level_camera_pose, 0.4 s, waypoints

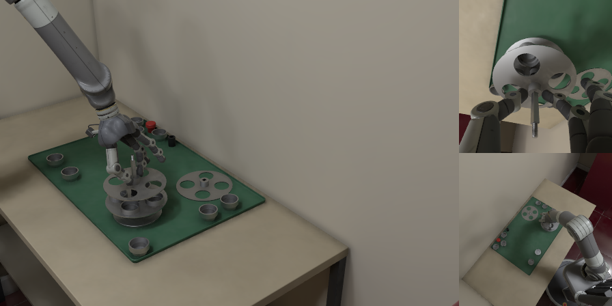R -266 856 1405, 31 94 -13, 47 -3 88, 26, tips 0 -27 175, 30 95 176, 0 23 178, -30 95 176. Base. Camera 999, 0 49 87, 100 0 0
R434714601531594487547497588026t500500500i500500500m500500500r500500500 B500500500

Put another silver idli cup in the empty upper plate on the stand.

R442709590524596488554497584064t500481501i500520489m500521500r500520489
